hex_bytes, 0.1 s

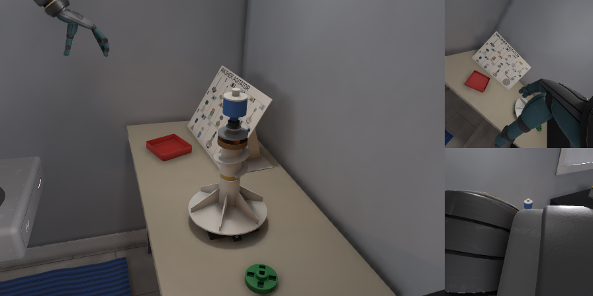R -357 242 981, 0 100 0, 96 0 28, 81, tips 13 -10 103, 18 89 104, 3 90 105. Base. Camera 657, 2 47 88, 100 -5 0

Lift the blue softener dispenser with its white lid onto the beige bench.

8008008008008008000008008008008008008008008008009587DC818
